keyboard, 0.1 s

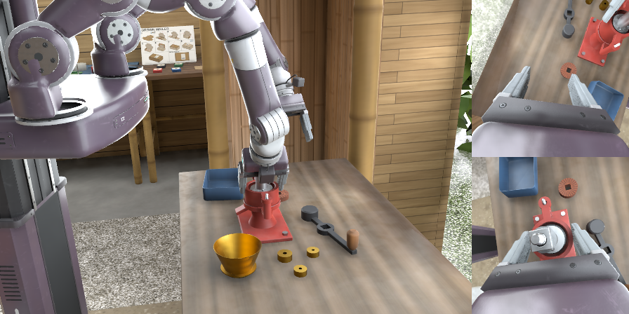R 39 445 1010, -6 82 57, 99 1 10, 80. L 144 409 1233, 19 82 -54, -95 1 -31, 76. Base. Camera 552, -2 35 94, 100 5 0

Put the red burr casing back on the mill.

R> a1 f1 z14
